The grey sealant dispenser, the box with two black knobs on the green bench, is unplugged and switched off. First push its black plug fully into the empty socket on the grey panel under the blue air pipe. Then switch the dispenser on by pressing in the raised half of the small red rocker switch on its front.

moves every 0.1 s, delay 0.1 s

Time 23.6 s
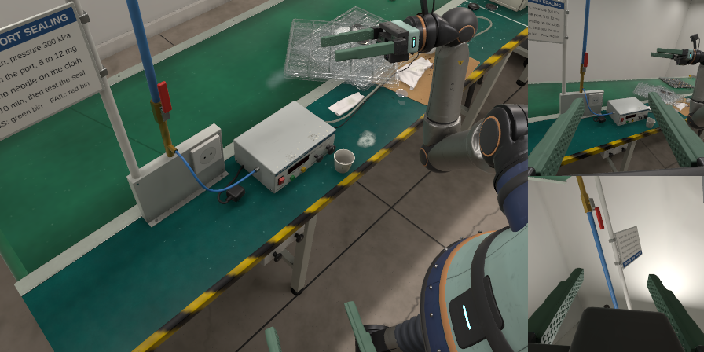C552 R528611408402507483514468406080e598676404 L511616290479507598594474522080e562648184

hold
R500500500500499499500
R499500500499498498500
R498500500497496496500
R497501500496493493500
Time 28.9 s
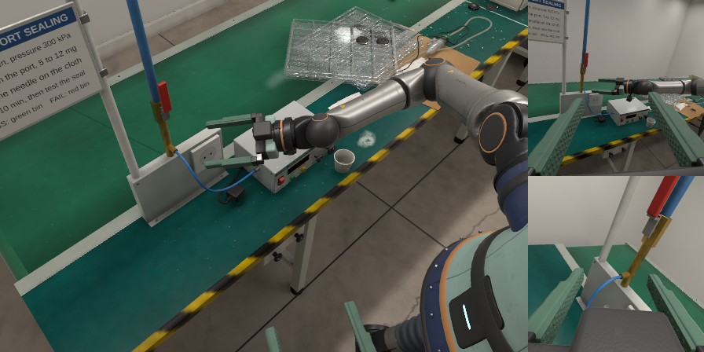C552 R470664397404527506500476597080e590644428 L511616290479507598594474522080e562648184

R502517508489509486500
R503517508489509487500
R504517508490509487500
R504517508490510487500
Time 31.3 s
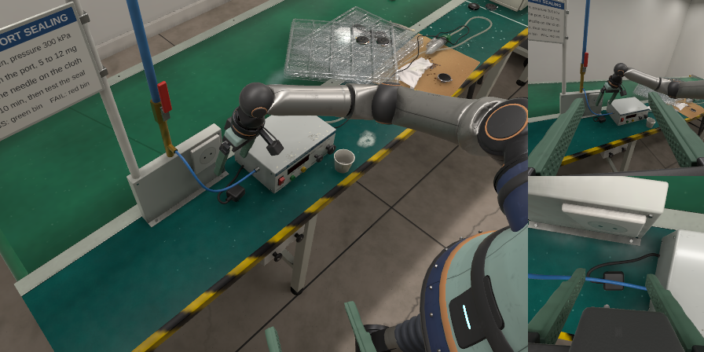C552 R479696412474596512567509574075e565651416 L511616290479507598594474522080e562648184

R497514500496501490500
R496520499494502486488
R497526498494501486500
R499528498495501488500
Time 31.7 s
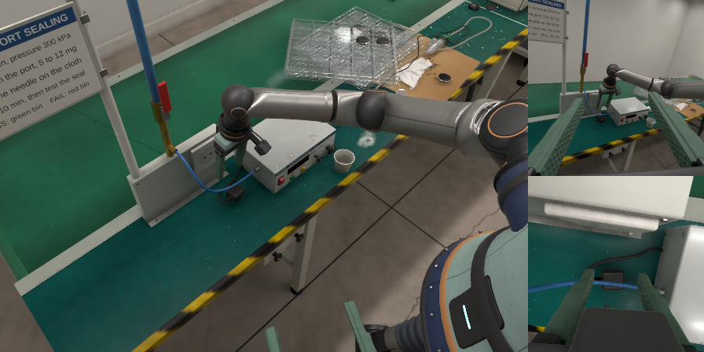C552 R478705412491599505569503572054e554651409 L511616290479507598594474522080e562648184

R500528499497500493500
R500526500498500497500
R500519501
R499511500
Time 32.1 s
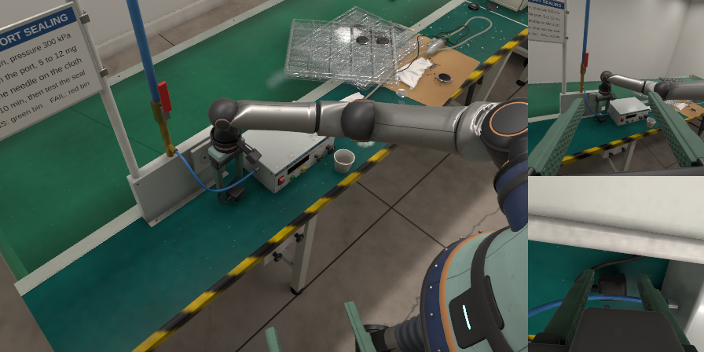C552 R478715412499600501570500572054e549652404 L511616290479507598594474522080e562648184

R500504500
hold
hold
hold
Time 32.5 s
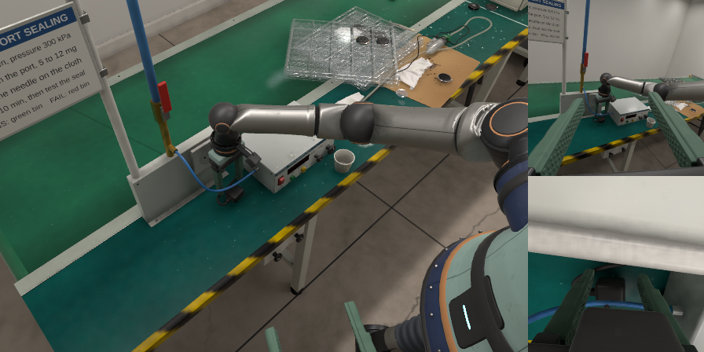C552 R477716412498600501570500572054e550652404 L511616290479507598594474522080e562648184

R501503497500498499500
R501505493500496499500
R501507493501494501500
R501508496503494504500
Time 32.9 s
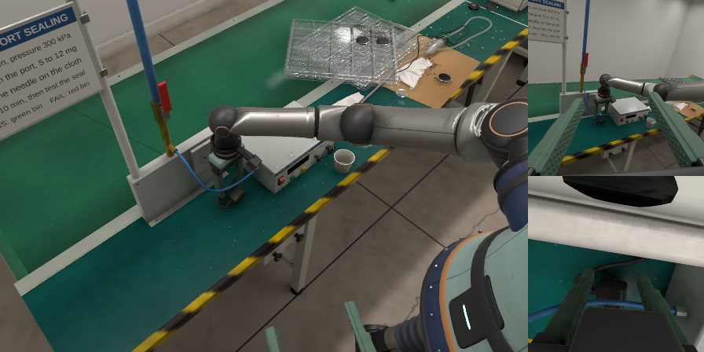C552 R478718410498600502566500575054e550653403 L511616290479507598594474522080e562648184

R501506499506494508500
R500502499508495510500
R500500499506497507500
hold
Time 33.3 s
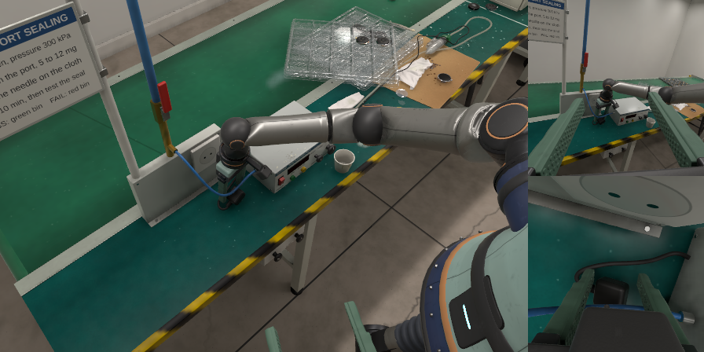C552 R478720409486599511560500580054e558657407 L511616290479507598594474522080e562648184

hold
R500501500499500500460
R500500500500500500460
R501500500500500500460
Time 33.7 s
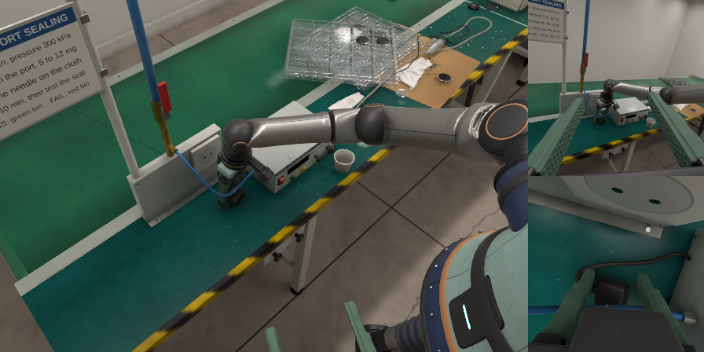C552 R478720409486598510560500580046e558657407 L511616290479507598594474522080e562648184

R500500500500500500460
R500500501500500500490
R498498503500500500490
R496496506501500500490
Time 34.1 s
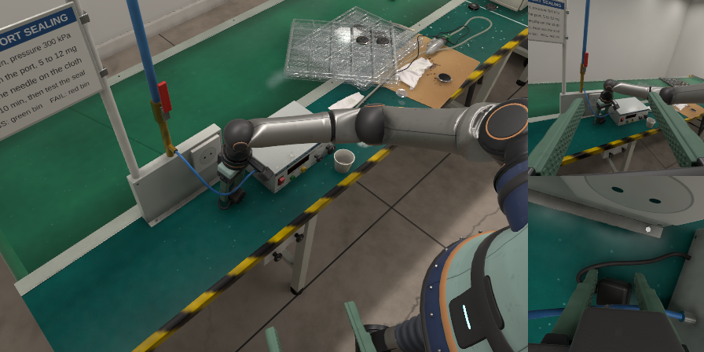C552 R478719409486598510560500580045e558657408 L511616290479507598594474522080e562648184

R492495510502501502500
R490494513503501504500
R492489513505500504500
R496484510506498503500e502492508
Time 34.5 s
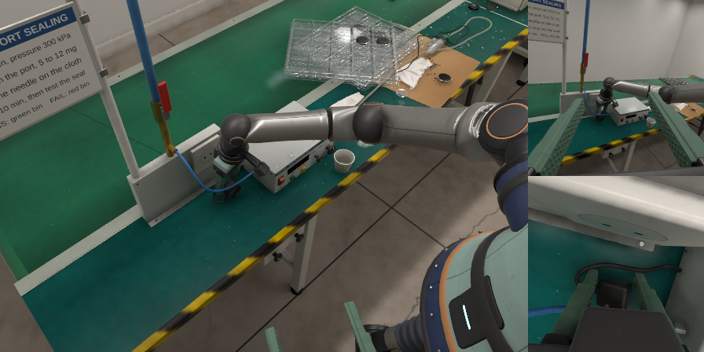C552 R474716414482597514561500580045e557656408 L511616290479507598594474522080e562648184

R499482506506497502500
R500484504505497501500
R501491502503498500500
hold
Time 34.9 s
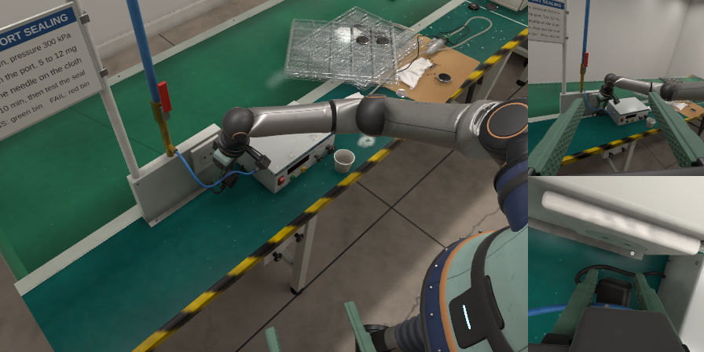C552 R474710416479596520557496582045e558653411 L511616290479507598594474522080e562648184

hold
hold
R500502500
R500504500500499501500
R500507501500499503500
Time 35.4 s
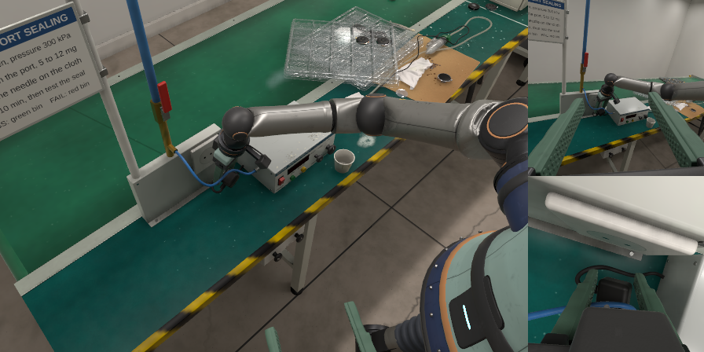C552 R474711415478595520557496582045e558653411 L511616290479507598594474522080e562648184

R499509501499500504500
R498510502499500504500
R498510502499500504500
R499508502499500503500
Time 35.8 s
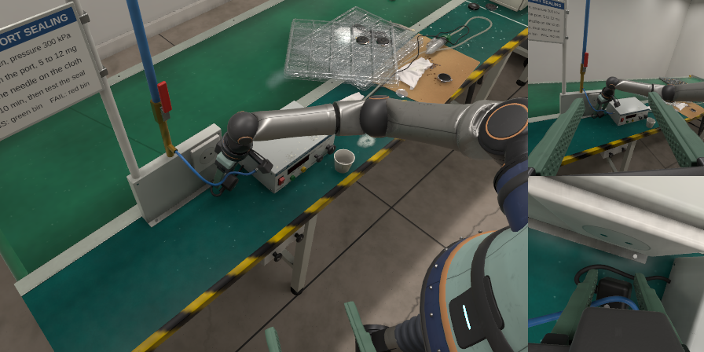C552 R473715416472594518557501582045e561655411 L511616290479507598594474522080e562648184

R500505502
R500502502500501501500
hold
hold
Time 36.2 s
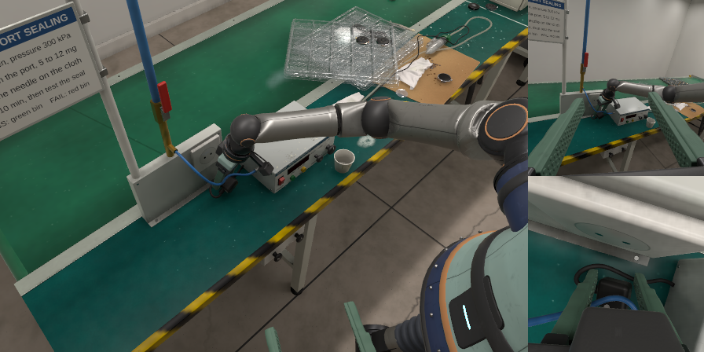C552 R473716416470594518557503582045e562656411 L511616290479507598594474522080e562648184

hold
R502501499498500501500
R503501497495499503500
R505501495491499506500
R506500494488499508500
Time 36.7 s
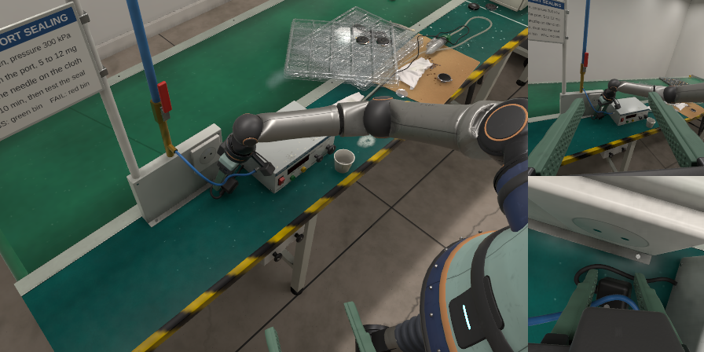C552 R473717415467594512556509582045e565656413 L511616290479507598594474522080e562648184

R505501494486499509500
R504501495487499508500
R503500497490499506500
R502499498492500505500
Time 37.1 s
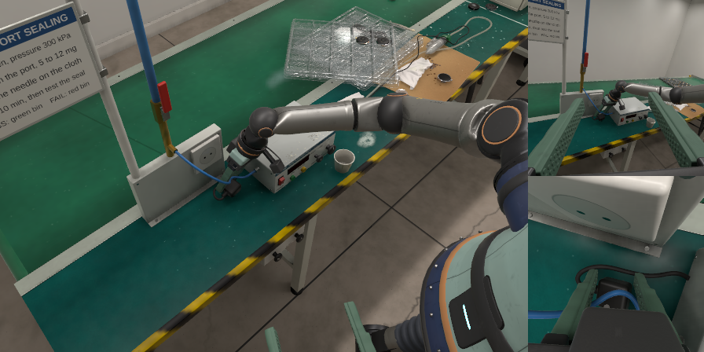C552 R475717412456590494553531579045e573657417 L511616290479507598594474522080e562648184

hold
hold
hold
R500500499502500498500
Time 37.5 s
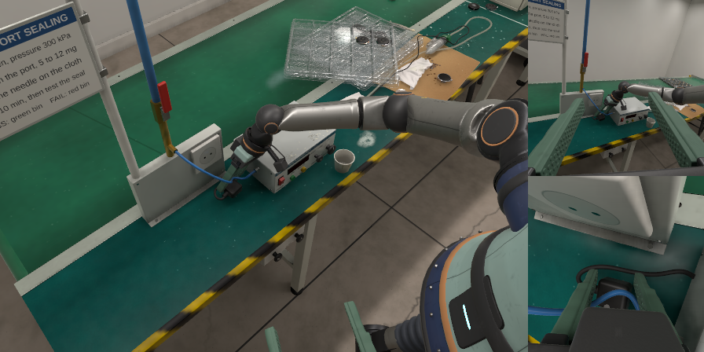C552 R475717412453588490552537577045e575658417 L511616290479507598594474522080e562648184

R499500498506500495500
R497501496510500491500
R496500495513501490500
R496499495511501491500
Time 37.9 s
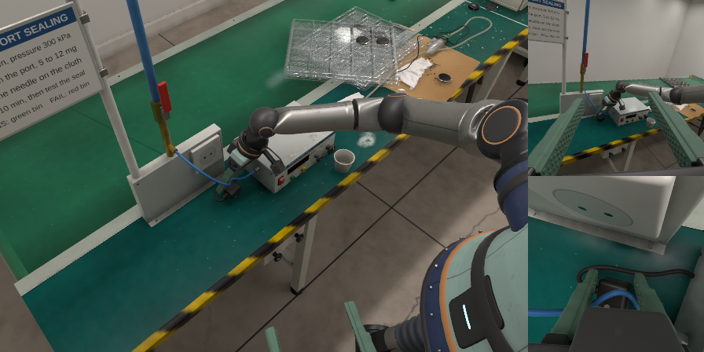C552 R475718411462593500555523580045e568657414 L511616290479507598594474522080e562648184

R496499495508501494500
R497499497504500497500
hold
hold
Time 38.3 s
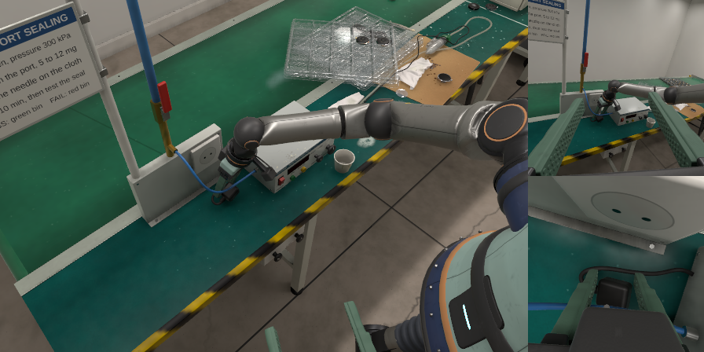C552 R473717410470595510557510581045e563657411 L511616290479507598594474522080e562648184

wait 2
R500499499500500500500
R499500501499500502500
R497500504497501504500
R496498509496501507500
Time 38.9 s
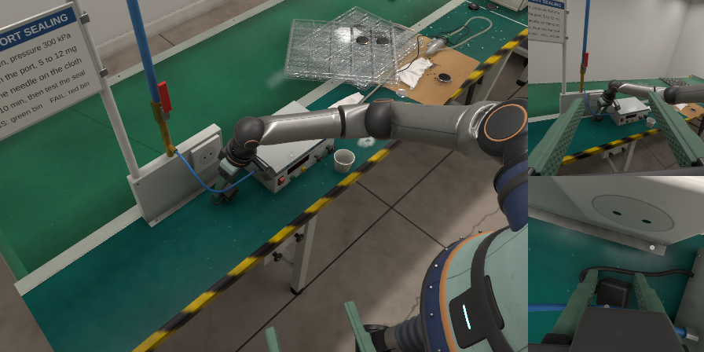C552 R473717411467594508557513581045e564657412 L511616290479507598594474522080e562648184

R495494514498501509500
R497487515502499506500
R500479511505496501500
R502476506507494497500
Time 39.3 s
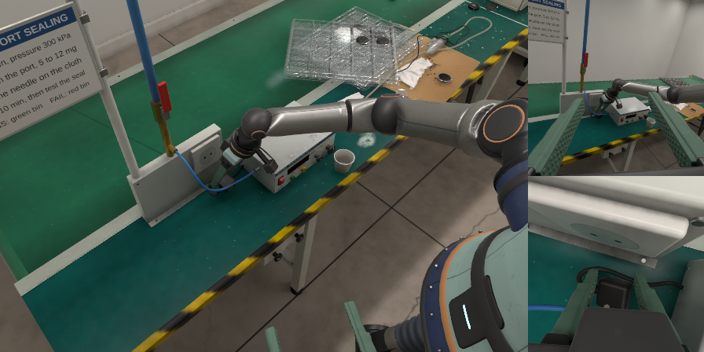C552 R472712416459591509554516582045e567656415 L511616290479507598594474522080e562648184

R503480503507493495500
R502487501505495496500
hold
hold
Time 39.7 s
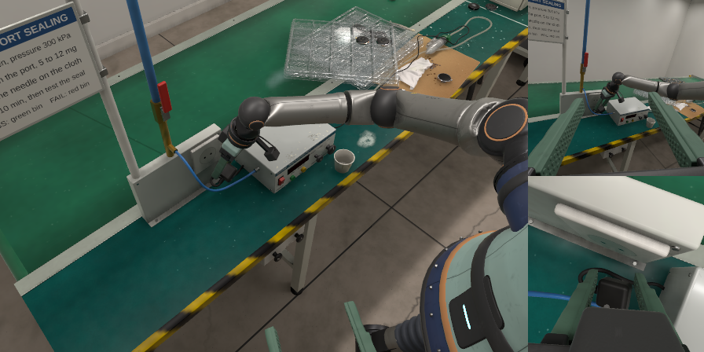C552 R473706417463592513549507587045e566653416 L511616290479507598594474522080e562648184

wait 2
R500498499501498499500
R500496499503495498500
R500493498505492496500
R501491496507489495500
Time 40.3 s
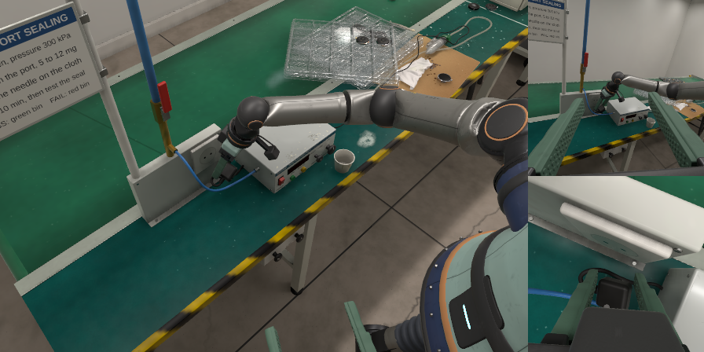C552 R473705416465593514545503589045e564652416 L511616290479507598594474522080e562648184

R501490495509487494500
R500489496510486493500
R500490496510486493500
R500491496510487494500
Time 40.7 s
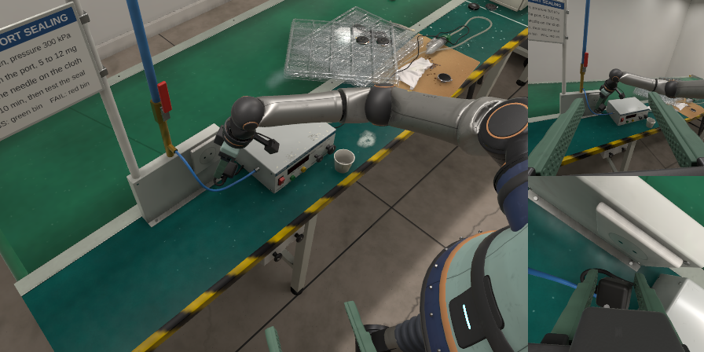C552 R473701415471593521526487596045e560650415 L511616290479507598594474522080e562648184

R500492496512487495500
R499494496513488497500
R498495495513488498500
R498496495513488498500
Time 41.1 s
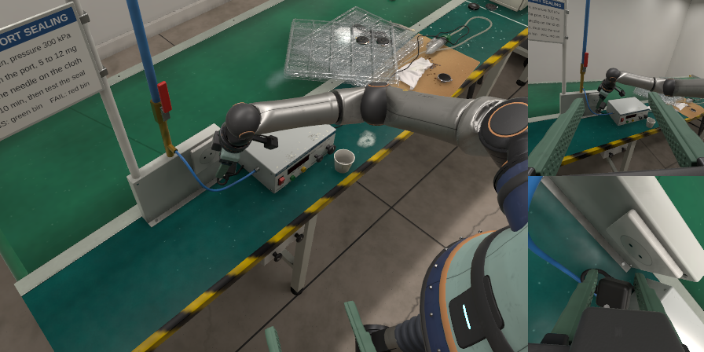C552 R473699414472590533506468594045e558649414 L511616290479507598594474522080e562648184

R498496495514488498500
R498496496514489498500
R498495496515489498500e497497499
R498495496515488499500
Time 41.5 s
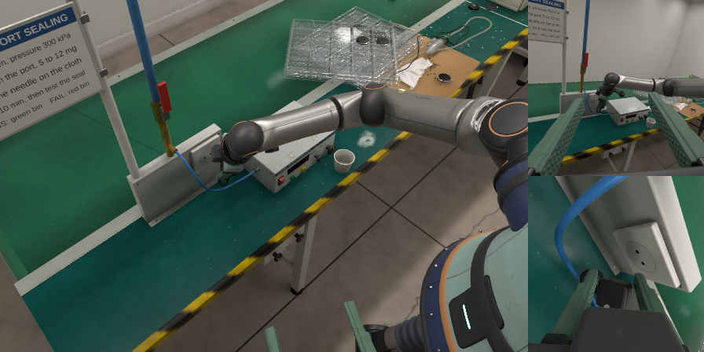C552 R472697412468583546489448585045e557648413 L511616290479507598594474522080e562648184

R497496495514488499500
R497497496513488500500
R497498496513488503500
R498500497512488505500
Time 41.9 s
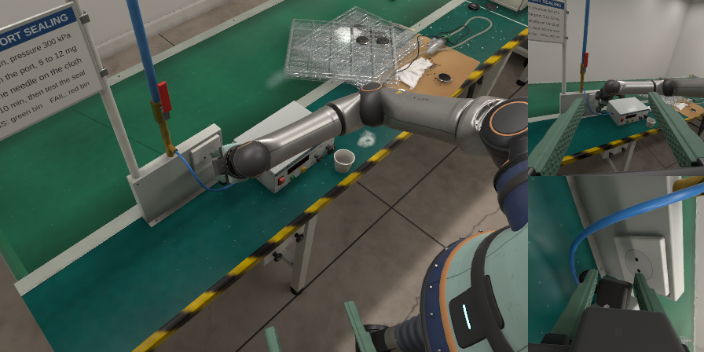C552 R471696410459572557475431568045e557649413 L511616290479507598594474522080e562648184

R498501497512487506500
R498501496513487506500
R498501496513487506500
R498500496512487506500
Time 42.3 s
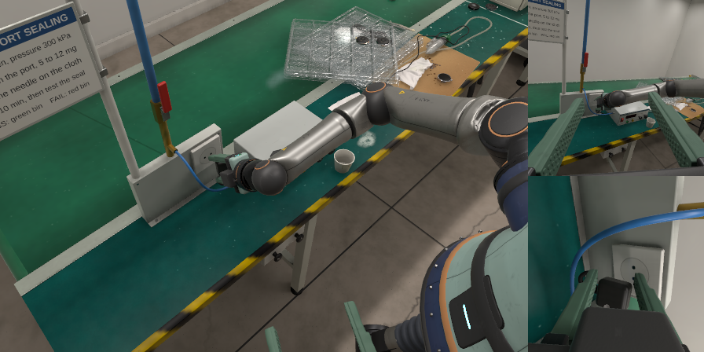C552 R470697409443556559470418549045e562650415 L511616290479507598594474522080e562648184

R498500496511487506500
R498501497511489506500
R499501497509491505500
R499500498506494503500
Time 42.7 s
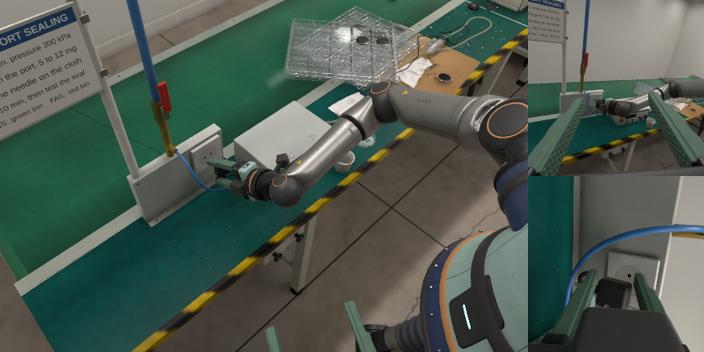C552 R469697407428541556470409529045e565651417 L511616290479507598594474522080e562648184

hold
hold
hold
R498499503500499500500
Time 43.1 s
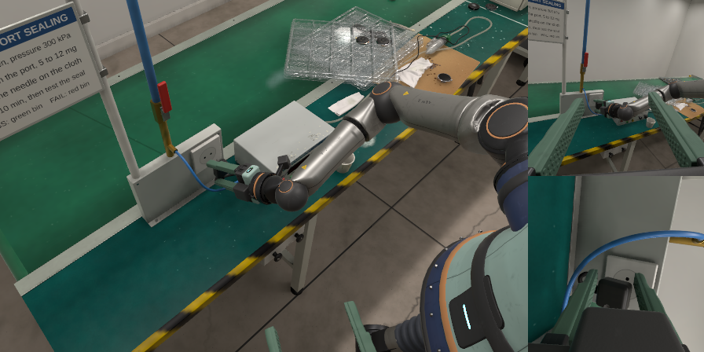C552 R469697407426538555471408525045e566651417 L511616290479507598594474522080e562648184

R496499506
R494499508500498499500
R494500509
R494499509
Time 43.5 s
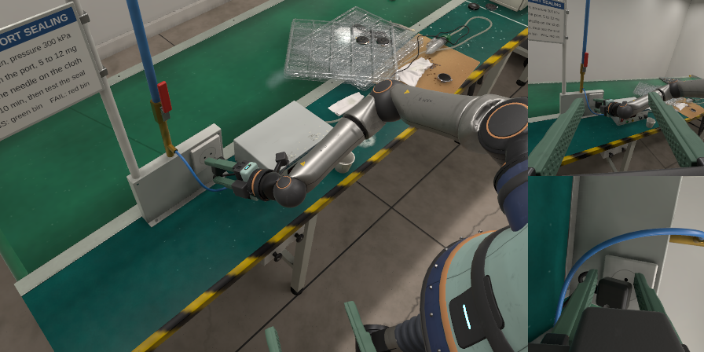C552 R467697409425539553470408525045e566650418 L511616290479507598594474522080e562648184

R494499507
R495499505
R497500503
hold
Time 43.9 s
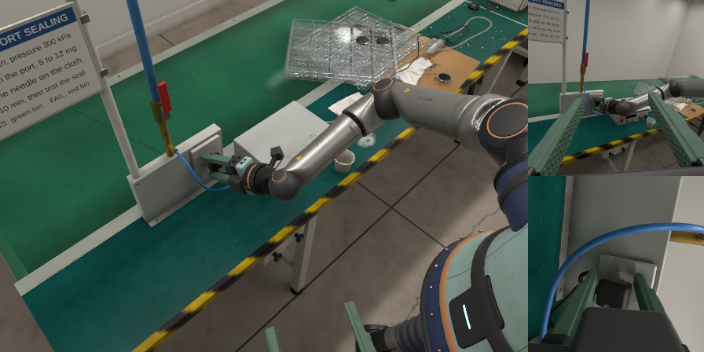C552 R465697412425539553469408525045e566649418 L511616290479507598594474522080e562648184

hold
R498500503
R497500504
R497499504
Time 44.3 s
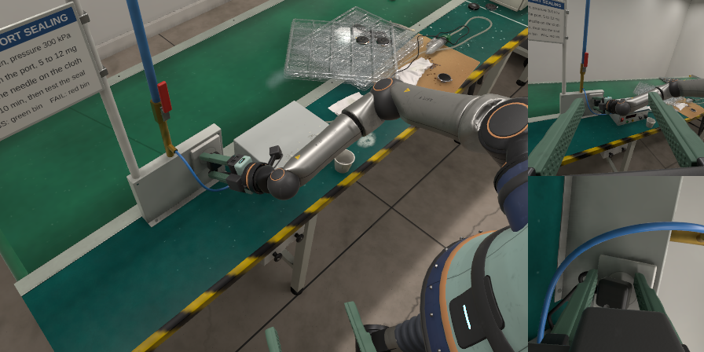C552 R465697412425539553469408525045e566649418 L511616290479507598594474522080e562648184

R496499505
hold
R497500504500500500510
R499500503500500500507
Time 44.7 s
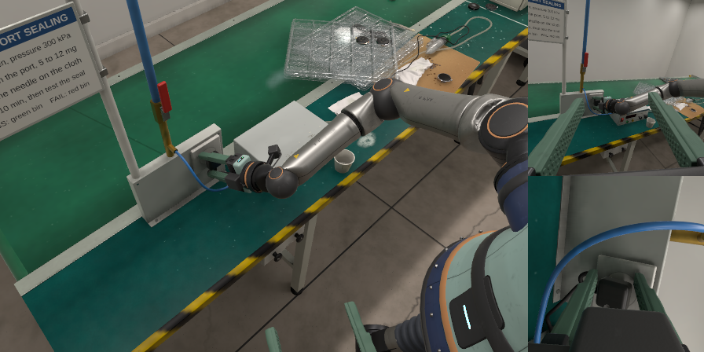C552 R464697413425540553469408525050e565649418 L511616290479507598594474522080e562648184

hold
hold
R498497503502500501500
R498497504506500506500
R498497504509500512500
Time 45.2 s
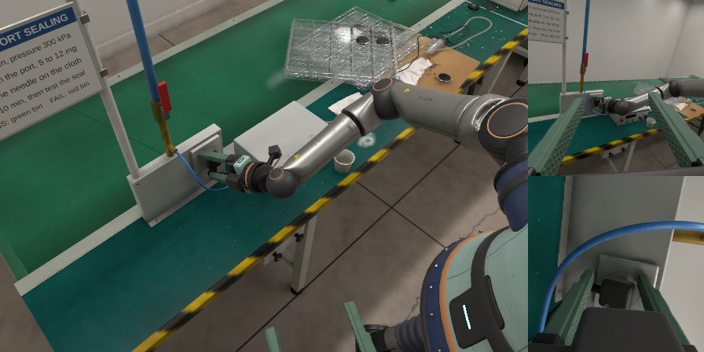C552 R464698413424538553470408523054e566650417 L511616290479507598594474522080e562648184

R500498504511500514500e499510493
R501500503511499514500
R500500501511499514500
R501500501511499513500
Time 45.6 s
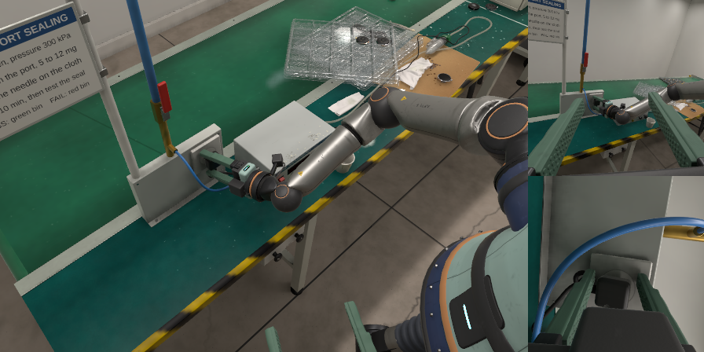C552 R464697414419513557490401508052e565655414 L511616290479507598594474522080e562648184

R501500501507499508500
hold
R501501502500501500500
hold
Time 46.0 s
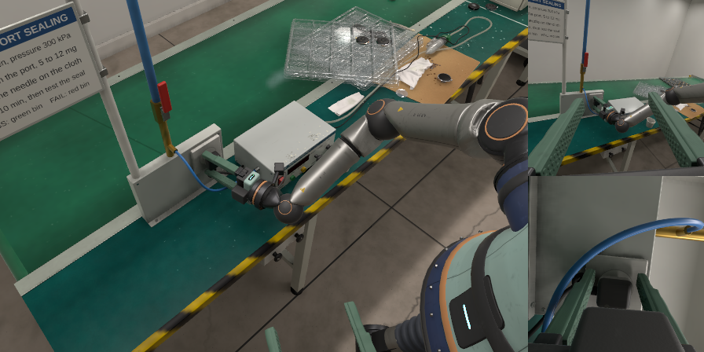C552 R464697414417499556500400500052e565658412 L511616290479507598594474522080e562648184

hold
R501501501
R501501501500500499460
R500501500500500499460
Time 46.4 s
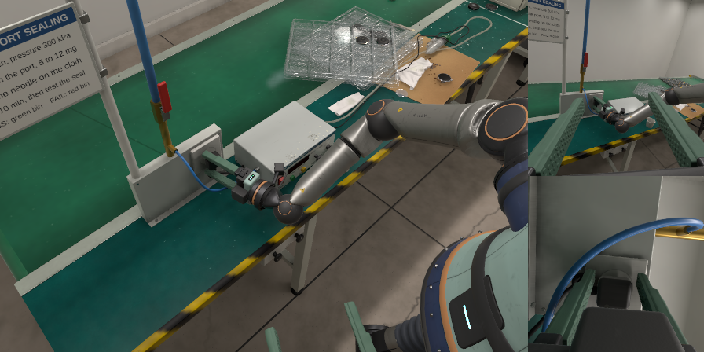C552 R464697414417500556500400500049e565658412 L511616290479507598594474522080e562648184

R500500501500501500460
R500501501500501500460
hold
R499501502500500499500
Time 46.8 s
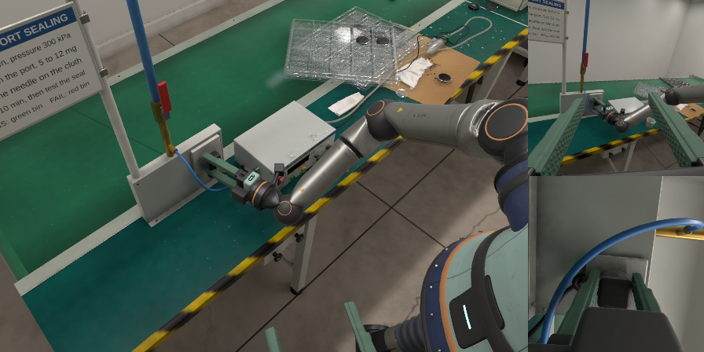C552 R464697414418499557501400500039e564658411 L511616290479507598594474522080e562648184

R497501504
R494501507
R492501509499499500500
R490501511
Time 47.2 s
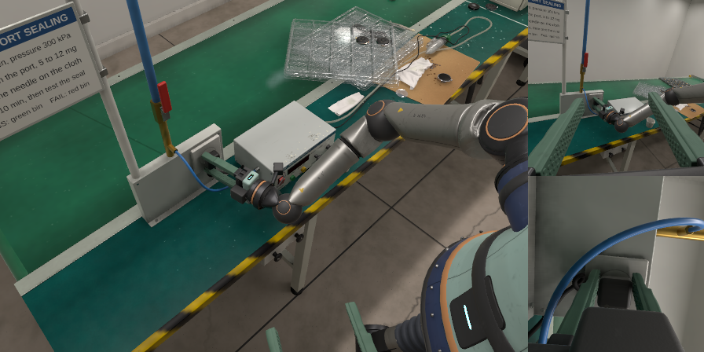C552 R463697415418499557501400500039e564658411 L511616290479507598594474522080e562648184

R487501514500499499500
R486501515500499499500
R487501513
R487501514
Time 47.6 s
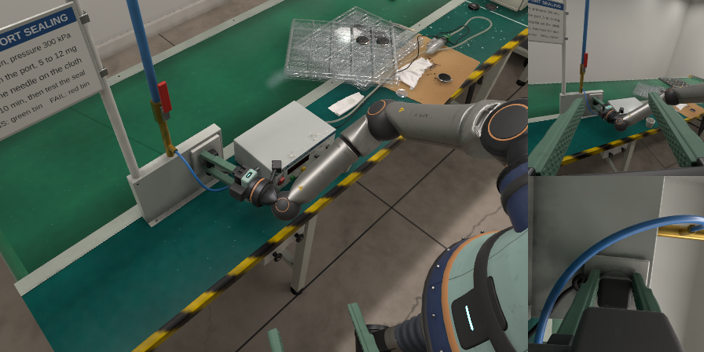C552 R462697416417500556500400500039e564658411 L512615290479506598594475522080e562648184

R488501513
R491501509
R496501505500501500500
R499501502
R501501500
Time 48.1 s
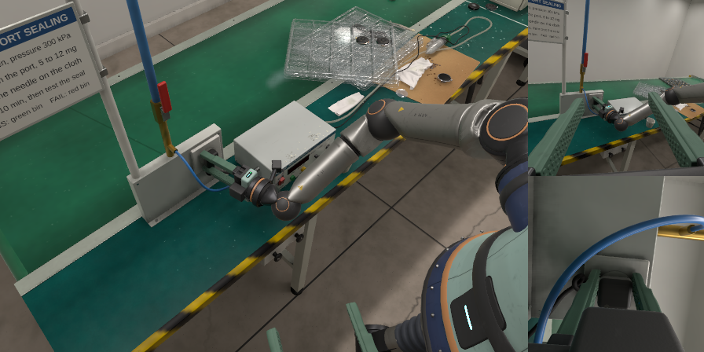C552 R462697416417500556500400500039e564658412 L511616290479507598594474522080e562648184

R502501500
hold
hold
R502501500500502500511
hold
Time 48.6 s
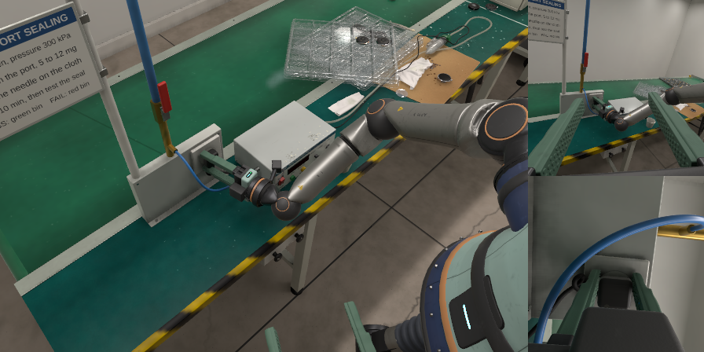C552 R462697416417500556500400500039e564658412 L511616290479507598594474522080e562648184

hold
R501502500
R502501498
R505500495
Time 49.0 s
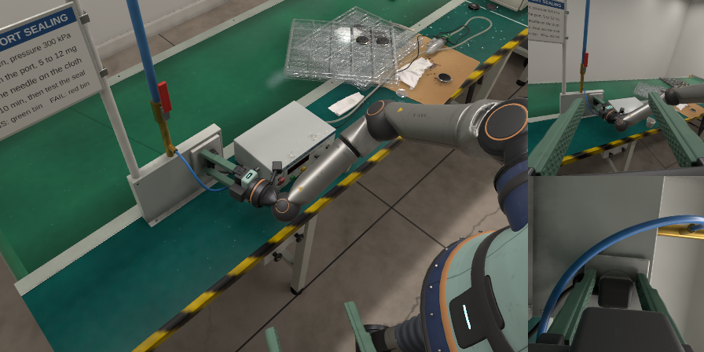C552 R463697416418500557500400500050e564658411 L511616290479507598594474522080e562648184

R511498488499500498500
R517495480498500497500
R525495473496501494495e507495508
R532498469494502491500e507496508
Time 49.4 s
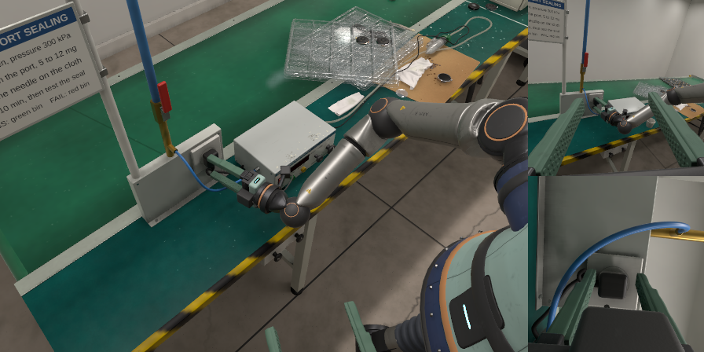C552 R471695408418506557495400504046e567657414 L511616290479507598594474522080e562648184

R537504469492502490485e509499506
R541513475492502490500e511502504
R544520484493502490476
R545526493494502491500
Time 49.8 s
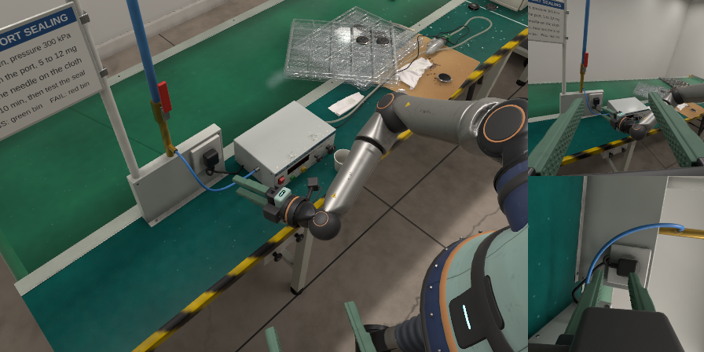C552 R488700397422525558480403515022e572657416 L511616290479507598594474522080e562648184

R545527500494502493478
R544525506495502493500
R540519512496502494500
R537514517497501495500
